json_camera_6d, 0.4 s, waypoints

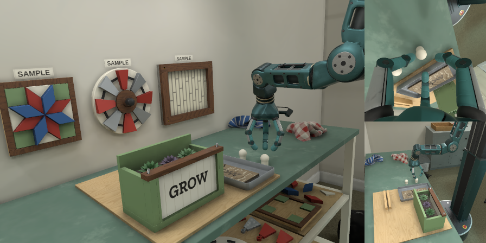R 283 85 924, -3 100 -5, -35 -6 -94, 50, tips 0 -33 153, 28 16 152, -29 17 152. Base. Camera 361, -7 -98 -21
{"arm": {"position": [0.283, 0.085, 0.924], "rotation": [0.937, 0.012, -0.348, -0.347, -0.061, -0.936], "gripper": 0.050, "thumb": [0.000, -0.033, 0.153], "index": [0.028, 0.016, 0.152], "middle": [-0.029, 0.017, 0.152]}, "base": [0.000, 0.000, 0.000]}

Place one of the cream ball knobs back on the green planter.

{"arm": {"position": [0.286, 0.104, 0.929], "rotation": [0.937, 0.011, -0.348, -0.347, -0.061, -0.936], "gripper": 0.041, "thumb": [0.000, -0.028, 0.153], "index": [0.024, 0.014, 0.152], "middle": [-0.026, 0.015, 0.152]}, "base": [0.000, 0.000, 0.000]}
